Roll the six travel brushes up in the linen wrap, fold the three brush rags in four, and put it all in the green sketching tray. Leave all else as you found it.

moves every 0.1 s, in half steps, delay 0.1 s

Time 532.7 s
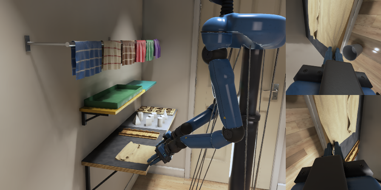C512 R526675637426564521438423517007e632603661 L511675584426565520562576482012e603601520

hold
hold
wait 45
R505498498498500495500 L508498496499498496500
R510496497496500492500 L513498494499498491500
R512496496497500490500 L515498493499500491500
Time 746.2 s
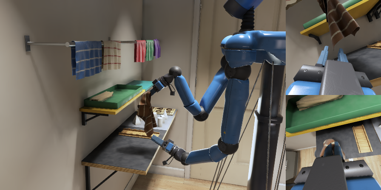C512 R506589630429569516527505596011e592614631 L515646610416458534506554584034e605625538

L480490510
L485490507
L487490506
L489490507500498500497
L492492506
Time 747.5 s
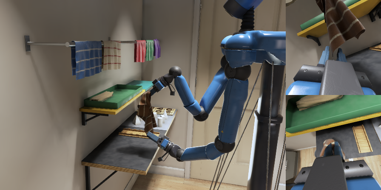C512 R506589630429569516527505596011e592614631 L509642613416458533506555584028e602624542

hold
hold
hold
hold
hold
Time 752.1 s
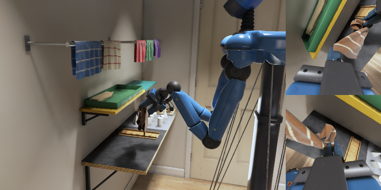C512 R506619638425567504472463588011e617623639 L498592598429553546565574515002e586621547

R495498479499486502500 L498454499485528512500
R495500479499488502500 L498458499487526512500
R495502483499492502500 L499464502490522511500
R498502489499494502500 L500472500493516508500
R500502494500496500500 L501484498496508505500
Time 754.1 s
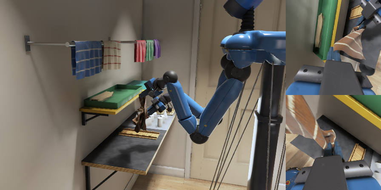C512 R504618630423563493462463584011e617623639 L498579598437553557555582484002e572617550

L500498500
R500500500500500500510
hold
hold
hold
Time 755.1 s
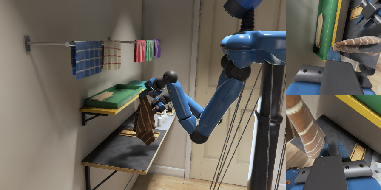C512 R505618630424564493461463584033e617623639 L498579598437553557555582485002e572617550

R517486510
R523480513500500500503
R527480514
R528484516
R526494518
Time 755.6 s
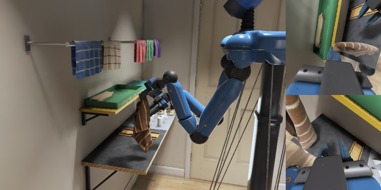C512 R510614633424564494461462584040e619623640 L498579598437553557555582485002e572617550

R524504517499498504500
R524514517497496508500
R526522518497496509500
R525528520493494513500
R525532520493494514500
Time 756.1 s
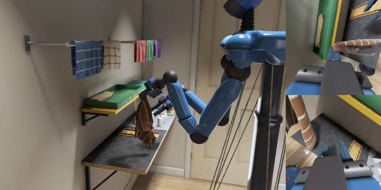C512 R517616638421561491461462584040e630625640 L498579598437553557555582485002e572617550

R523532519495494513500
R519532517495494513500
R516528514494494511500
R513520511495496509500
R508512507
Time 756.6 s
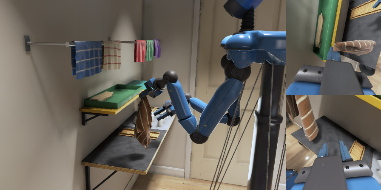C512 R523625643415550483461462584040e645624638 L498579598437553557555582485002e572617550

hold
hold
hold
hold
hold
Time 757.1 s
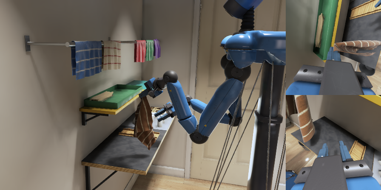C512 R524627644414548482461462584040e648624637 L498579598437553557555582485002e572617550

R500500500
hold
hold
hold
hold
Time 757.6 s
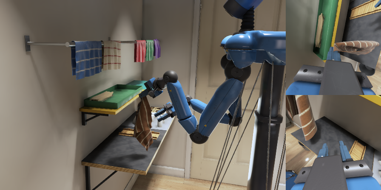C512 R523627644414548482461462584040e648624637 L498579598437553557555582485002e572617550

hold
hold
hold
hold
hold
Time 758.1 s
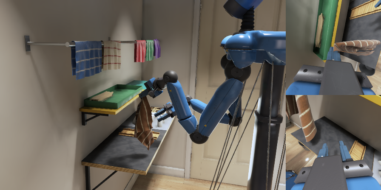C512 R523627644414548482461462584040e648624637 L498579598437553557555582485002e572617550

hold
hold
hold
hold
hold
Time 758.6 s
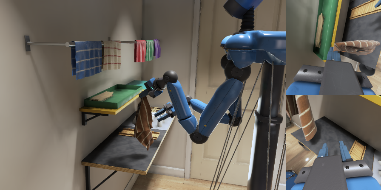C512 R523627644414548482461462584040e648624637 L498579598437553557555582485002e572617550

hold
hold
hold
hold
hold
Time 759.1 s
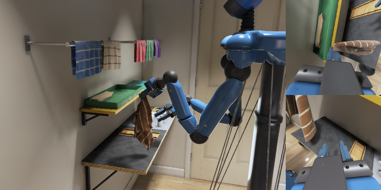C512 R523627644414548482461462584040e648624637 L498579598437553557555582485002e572617550

hold
hold
hold
hold
hold
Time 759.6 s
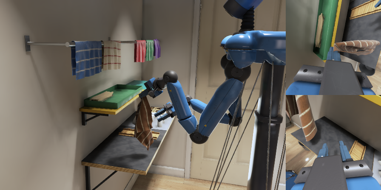C512 R523627644414548482461462584040e648624637 L498579598437553557555582485002e572617550

hold
hold
hold
hold
hold
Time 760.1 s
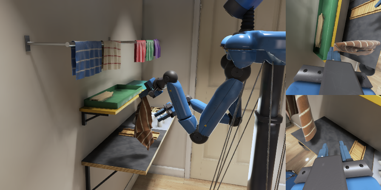C512 R523627644414548482461462584040e648624637 L498579598437553557555582485002e572617550

hold
hold
hold
hold
hold
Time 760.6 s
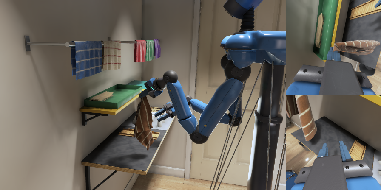C512 R523627644414548482461462584040e648624637 L498579598437553557555582485002e572617550

hold
hold
hold
hold
hold
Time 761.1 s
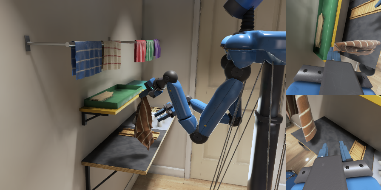C512 R523627644414548482461462584040e648624637 L498579598437553557555582485002e572617550

hold
hold
hold
hold
R508498488496500501500
R515498476490500503497
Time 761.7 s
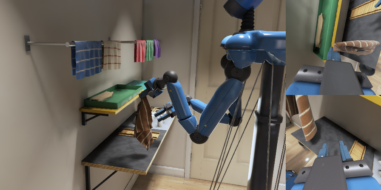C512 R524627644414548481461463584040e648624637 L498579598437553557555582485002e572617550

R520496469487498502500
R524494464485498501500
R524496462484500503500
R520496461484500503500
R513496462485498501500
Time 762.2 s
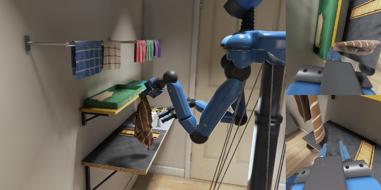C512 R530626635413543475462474589037e655622637 L498579598437553557555582485002e572617550

R507496462485498501500
R498494463487500502500
R494494464489500502497
R491494461489500502500
R490494456487500502500
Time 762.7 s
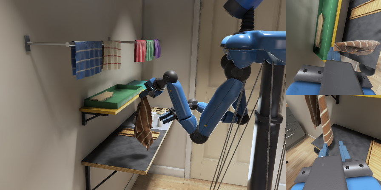C512 R530624624413538470461485591035e659621639 L498579598437553557555582485002e572617550

R489492454489500502500
R488492455489500502500
R488492455489500500500
R489492458491498501500
R491494461491498501500
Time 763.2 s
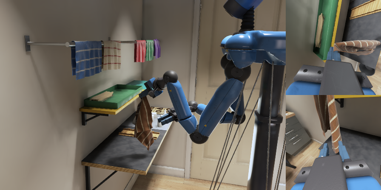C512 R527622611412534466462494592034e655622643 L498579598437553557555582485002e572617550

R491494465491500501497
R493494472493500502500
R497496480496500501497
R498498489498500499497
hold
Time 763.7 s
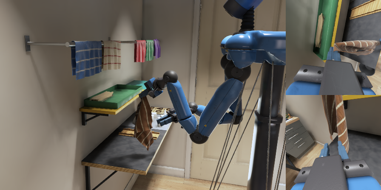C512 R525621604412531464462500592031e651623645 L498579598437553557555582485002e572617550

hold
hold
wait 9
R493500495
R486502493
R481506489
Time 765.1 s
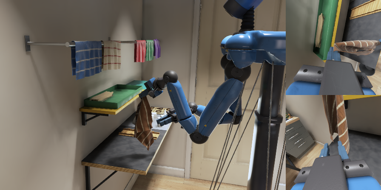C512 R524621603412531463462500592031e650623645 L498579598437553557555582485002e572617550

R478508486
R476506485
R475508487
R477506487
R479506488
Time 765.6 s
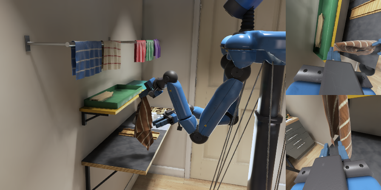C512 R517623600412531463462500592031e644624643 L498579598437553557555582485002e572617550

R482506491
R483504494500500500497
R485504495
R487504493
R489504494
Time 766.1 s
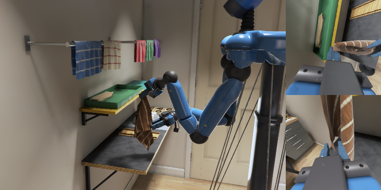C512 R512625597412531463462500592031e638625641 L498579598437553557555582485002e572617550

R492502497
R496500499
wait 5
R500500500500500500472
hold
hold
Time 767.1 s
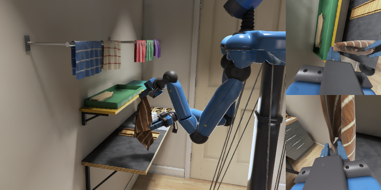C512 R510626596412531463462500592028e636625641 L498579598437553557555582485002e572617550

hold
hold
hold
hold
hold
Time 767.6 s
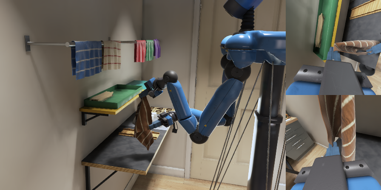C512 R510626596412531463462500592002e636625641 L498579598437553557555582485002e572617550

hold
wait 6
R508496507506502502500 L501502498
R518490515514504503500 L499504496498498499500
R526486518518506502500 L500504494
R527484520521508501500 L502504494498498499500
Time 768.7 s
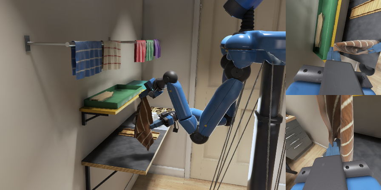C512 R512625598411532466463495593002e638625642 L497579597437553556556582485002e572617550

R527484525523510502500 L501504492496496501500
R527482526525510502500 L500506494496496501500
R522482529525508501500 L500506494496496499500
R517482529523506500500 L501506492
R511480529523506500500 L501506492498496499500
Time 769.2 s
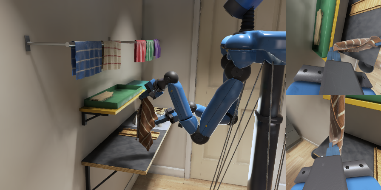C512 R519620605409536481470474592002e643624644 L498581596435555552556581484002e573617550

R506480532525504501500 L501508492496494499500
R505478534529502497500 L502510494496494499500
R504478536529500496500 L504510495498496499500
R500476536529500496500 L505510493498494499500
R498476535530500494500 L503510491496494499500
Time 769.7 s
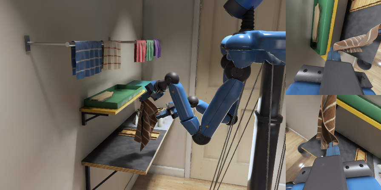C512 R522614614409541493472452583002e643624643 L498583594434557548558580485002e575618549

R499476533531498492500 L503510491496494501500
R497476531531496492500 L505512493496492499500
R496478530529494491500 L506512494496492499500
R494476528527494490500 L506512494496494499500
R491476524527492490500 L506512496496494499500
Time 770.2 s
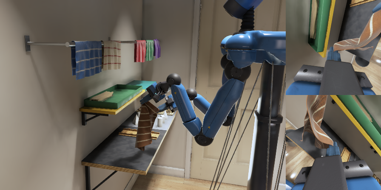C512 R521608623412548503465432565002e635625641 L499587591431559542560579486002e579619549

R488476521529490491500 L506514494498492499500
R484476522529488489500 L506514494498492499500
R479476522529484489500 L508516494496492499500
R477476522529482489500 L510516495496490499500
R477476522529484489500 L508514494496490499500
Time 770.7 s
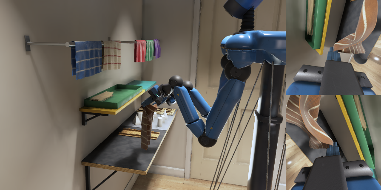C512 R517601630417555508452422540002e623624638 L501591590429561535561578488002e583621549

R478478520527484489500 L508514494497492497500
R479480516525484490500 L508514494499494497500
R483484513520488492500 L506510496498494499500
R488488510515492495500 L505506498498496499500
R494492506510496497500 L504504499
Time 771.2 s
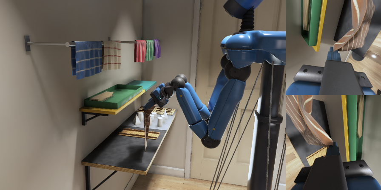C512 R511596635421561510441421512002e609621637 L503594589427563528563577491002e587622548

hold
hold
hold
hold
hold
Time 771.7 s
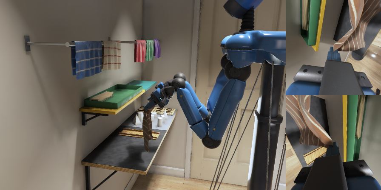C512 R510595636422561511439421508002e607620636 L504595588428563527564577491002e587622548

hold
hold
hold
hold
hold
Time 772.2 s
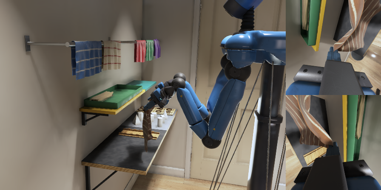C512 R510595636422561511439421508002e607620636 L504595588428563527564577491002e587622548

hold
hold
hold
hold
hold
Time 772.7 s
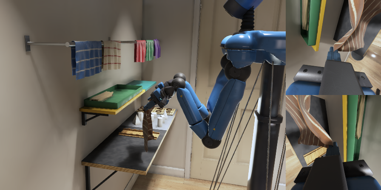C512 R510595636422561511439421508002e607620636 L504595588428563527564577491002e587622548

hold
hold
hold
hold
hold
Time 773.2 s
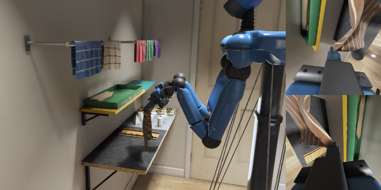C512 R510595636422561511439421508002e607620636 L504595588428563527564577491002e587622548

R501500498500498500500 L501500498
R493504489501496498500 L500504487501498498500
R486508480503496499500 L500508477503494497500
R483510471505494498500 L501510468506494496500
R480512465505492498500 L501512462506494494500
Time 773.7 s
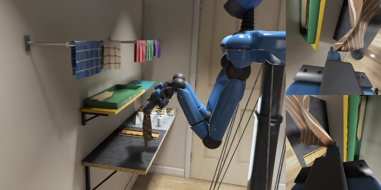C512 R508596633422562510439421506002e606620636 L504596586428564526565576493002e588622547

R477514462503490497500 L500514458506492494500
R476514460503490497500 L501514456507492492500
R476516460505490498500 L501516456507492492500
R475518457506490496500 L502518454507490492500
R473516456506490496500 L502516452507490492500
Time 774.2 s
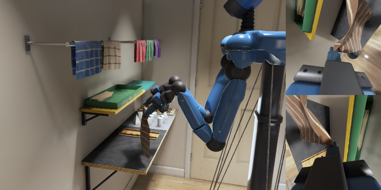C512 R502600623423564506436423497002e603619633 L504600574430567526570572503002e592623542

R474514455505490498500 L502516454507490492500
R477516458505490498500 L503516456506490494500
R477514458505490498500 L504514459506490494500
R479514458507490498500 L503514461506490494500
R478512460506492500500 L503514463506490494500
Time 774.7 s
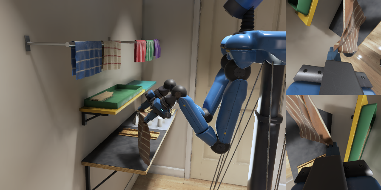C512 R495605611425566502434426487002e598616629 L504605562433570524574566515002e596624538

R478512460506492500500 L505514462507490492500
R481512459506492500500 L506512460507488492500
R481512459506492500500 L506512460506488494500
R479512457506492500500 L506512460506488494500
R479510458506492500500 L506512460506486494500
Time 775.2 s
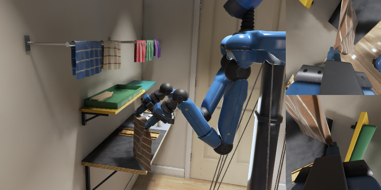C512 R488609598425566500436427476002e594613623 L506609549435573522576559528002e599624536

R479512458508490501500 L507512462506486494500
R481514459508490501500 L506514464507486492500
R481512459508492501500 L505514468509486493500
R478514460508492503500 L506514472508486494500
R477514462508490503500 L506514477506486494500
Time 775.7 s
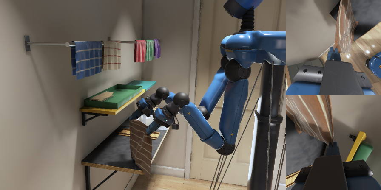C512 R483612587425566499438429467002e591611619 L507612540437575520575552541002e601624535

R479516463508490501500 L508516484506484494500
R479516465509490503500 L506516489508484494500
R478518467509488503500 L504518495509482493500
R477520464509488503500 L505522498509480493500
R476524462509486503500 L506524500511478493500
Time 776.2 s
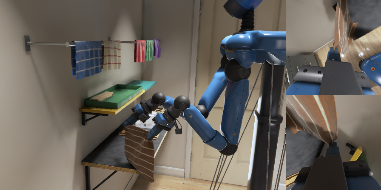C512 R477617577424564497443431455002e587607614 L509617536439578516570544556002e604625535

R474526461511484504500 L504526501511478493500
R473526463511484506500 L504528501511476493500
R474528465511484506500 L506530502510474495500
R475530470511484506500 L505530504510476495500
R477530475511484504500 L505530504511476493500
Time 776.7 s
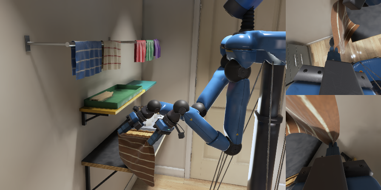C512 R469625566422562493454434441002e583603610 L510625536441580510558533574002e609625536

R478530484509484503500 L504530506511478493500
R478532490508484503500 L504532506508480494500
R479532499506484500500 L501532509508482494500
R481532506506486500500 L499530515510484495500
R478532507504486499500 L497532520510484495500
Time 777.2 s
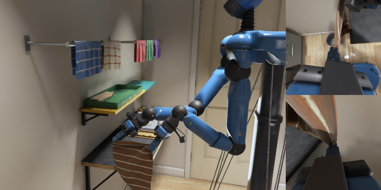C512 R463634562422561486465439429002e579599609 L511634538444583506543523587002e613625536

R478532507505486498500 L493534525508484494500
R478532509505486498500 L490532528508486496500
R480534510503486497500 L490532533508490496500
R482532508502488494500 L492532533508492496500
R483530511502490494500 L495530532508494496500
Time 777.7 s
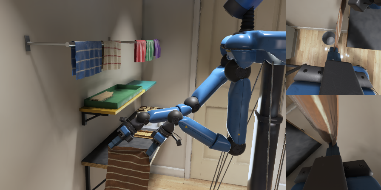C512 R458643564426563478475443422002e572594611 L508643545447585505531514594002e613625535

R488530515502492494500 L497528533505496498500
R493530519502494494500 L501530534503498499500
R496528528500494494500 L502530537503498499500
R498528535500494494500 L502528537
R500528540502496494500 L503526539501500498500
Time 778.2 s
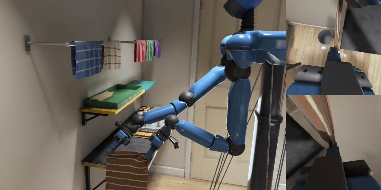C512 R455653569432568472478445419002e564586614 L507653556449586506527509596002e612625535

R504526544502496494500 L505526540501500496500
R505526544502496494500 L507524539503500497500
R509522541502498494500 L509522539
R511520542504498495500 L510520538503500499500
R509518539503498497500 L512518538504500499500
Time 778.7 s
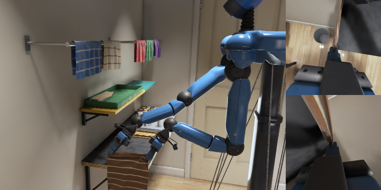C512 R456659580437572471478448418002e564588618 L508660566450586507526507596002e611625535

R509516539503498497500 L513514541
R511516540505498498500 L513516541504500499500
R511516542505500498500 L513514541505500498500
R511514542505500498500 L512512543505502498500
R511510542505500498500 L512508543507502498500
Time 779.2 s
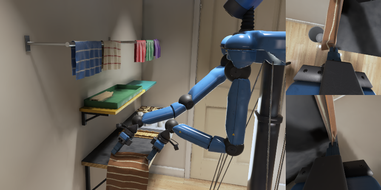C512 R459664591440575473477452415002e568594624 L511665576451587510526504597002e610625534

R510506544503500497500 L512506543
R512504543503500497500 L513504541504500499500
R511502542503502497500 L513502541507500498500
R511504542503502497500 L512502543507500498500
R511502542503502497500 L512502543507500498500
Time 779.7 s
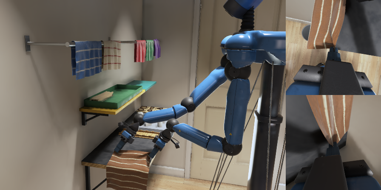C512 R462666602442578476476455414002e572600630 L514666588452587514526498597002e608625535

R512502545503502497500 L512502543507502498500
R512502545503502497500 L514500543507502498500
R512502545501504496500 L514500543507500498500
R511500542 L512502543507500498500
R510500544501502496500 L512500543507500498500
